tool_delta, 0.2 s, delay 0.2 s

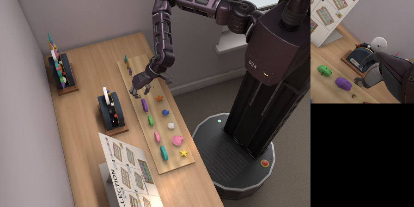R -58 1069 734, -4 100 -1, -94 -4 -35, 26, tips 13 20 104, 20 59 105, 5 58 105, -8 34 56, -18 33 50. Base. Camera 1215, 0 84 54, 100 0 0

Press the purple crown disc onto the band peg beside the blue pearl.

R499486542504500501500t500500500i500500500r500500500l501501500 B500500500
